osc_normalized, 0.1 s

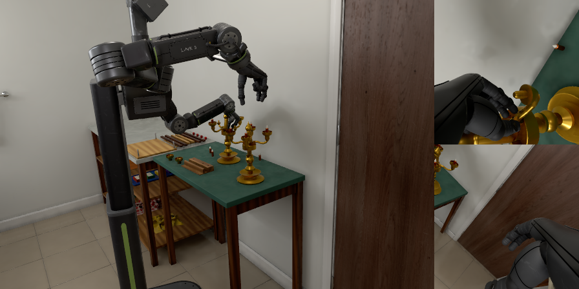R 304 -453 521, 0 0 -100, 94 34 0, 55, tips 13 5 105, 20 73 106, 5 73 105, -8 34 55, -17 33 50. L 534 417 215, -23 47 -85, -94 -35 6, 10, tips 13 -27 105, 21 -48 106, 5 -51 105, -8 -36 47, -18 -35 43. Base. Camera -82 -1378 695, 27 92 -29, 95 -30 -6

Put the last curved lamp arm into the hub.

[0.000, 0.000, 0.000, 0.000, 0.000, 0.000, -0.37, 0.000, 0.000, 0.000, 0.000, 0.000, 0.000, 0.000, 0.000, 0.000, 0.000, 0.000, 0.000, 0.000, 0.000, 0.000, -0.004, 0.022, 0.117, -0.029, -0.013, 0.000, 0.46, 0.000, 0.025, -0.008, -0.001, -0.051, -0.008, 0.000, -0.035, -0.002, 0.003, -0.003, 0.009, -0.003, 0.001, 0.014, 0.000, 0.000, 0.000]
